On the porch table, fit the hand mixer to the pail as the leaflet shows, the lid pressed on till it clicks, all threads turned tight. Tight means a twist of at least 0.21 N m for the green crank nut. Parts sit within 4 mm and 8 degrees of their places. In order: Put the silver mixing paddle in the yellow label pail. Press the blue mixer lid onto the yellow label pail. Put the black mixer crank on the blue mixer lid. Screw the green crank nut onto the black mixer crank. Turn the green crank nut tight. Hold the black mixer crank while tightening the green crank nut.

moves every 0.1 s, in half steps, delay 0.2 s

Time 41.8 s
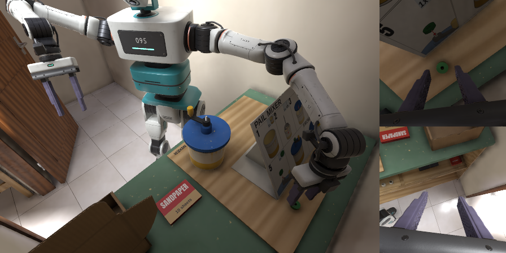C544 R392602379513591460405500470064e336534464 L577651317500600500597500525052e566568390

L500538500500498500460
L500522500500498500460
L500510500500500500460
hold
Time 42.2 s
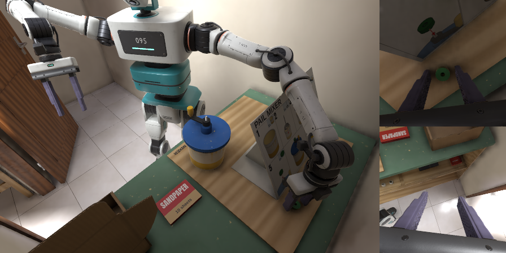C544 R392602379513591460405500470064e336534464 L577661318500600501597500526052e564573389

L500500500500500500466
hold
hold
hold
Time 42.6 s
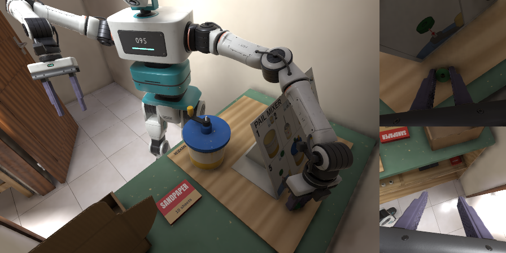C544 R392602379513591460405500470064e336534464 L577662318500600500597500525028e564573388

hold
hold
L498476499
L492450499500498500500e508470509
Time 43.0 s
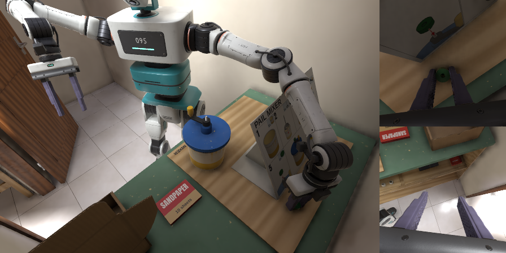C544 R392602379513591460405500470064e336534464 L577662318500600500597500526028e564573388

L469436498500486500500
L446432499500474500500
L431430505500468500500
L425430510502466501500
